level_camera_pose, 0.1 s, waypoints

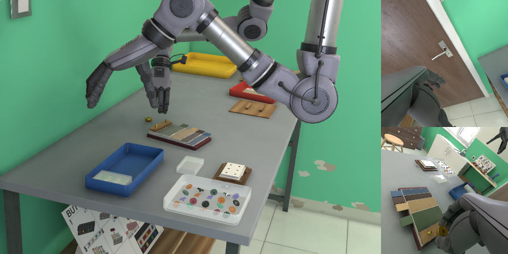R -57 545 1611, 0 100 0, 5 0 -100, 17, tips 15 29 124, 22 62 125, 5 61 125, -12 43 55, -28 40 51. L -110 309 945, 0 100 0, 100 0 0, 96, tips 15 12 123, 26 -105 124, 5 -106 125, -16 -106 122, -40 -102 103. Base. Camera 626, 2 35 94, 100 -6 0
R486636653500600500505500400017t500500500i500500500m500500500r500500500l500500500 L473577486500600500600500500096t500500500i500500500m500500500r500500500l500500500 B500500500

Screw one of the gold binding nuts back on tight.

R488638652500600500504500400002t501515496i500494498m500492496r500499501l500499500 L472577486
